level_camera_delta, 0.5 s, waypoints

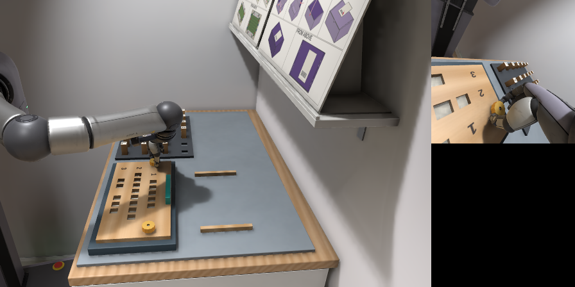R -158 500 830, 0 100 0, -45 0 89, 12, tips 13 23 104, 14 58 105, 5 37 62, -8 34 55. Base. Camera 552, 1 47 88, 100 -3 0

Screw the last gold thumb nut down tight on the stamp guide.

R498500500500542500488t505537480i506465481m500500494r500500496 B500500500
